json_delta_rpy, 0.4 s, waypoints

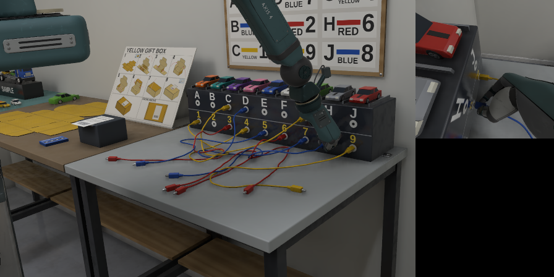R 731 -16 36, 41 57 -71, 9 -80 -59, 0, tips 11 37 123, 16 57 126, 6 45 63. Base. Camera -27 -909 407, 41 87 -28, 89 -44 -7

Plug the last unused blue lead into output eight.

{"arm": {"position": {"x": 9.4, "y": 4.5, "z": 1.9}, "rotation": {"roll": 1.2, "pitch": 1.7, "yaw": -2.0}, "thumb": {"thumb_x": 10.2, "thumb_y": 31.5, "thumb_z": -16.2}, "index": {"index_x": 7.0, "index_y": -33.4, "index_z": -19.1}, "middle": {"middle_x": 0.0, "middle_y": 0.1, "middle_z": -0.1}}, "base": {"forward": 0.4, "left": 0.0, "turn_left": 0.0}}
